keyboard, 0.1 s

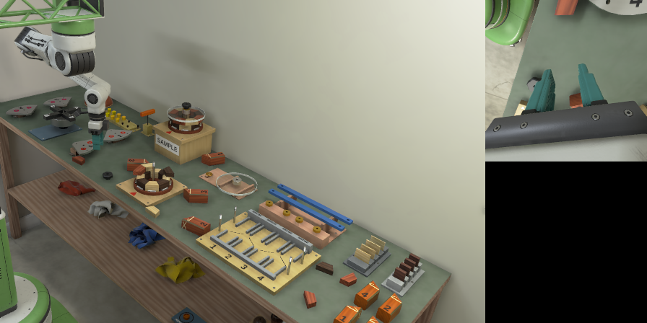R -519 1016 1918, 0 100 0, 4 0 100, 37. Base. Camera 1126, 5 48 88, 100 -10 0

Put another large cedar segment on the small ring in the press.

> a20 f5 w5 e7
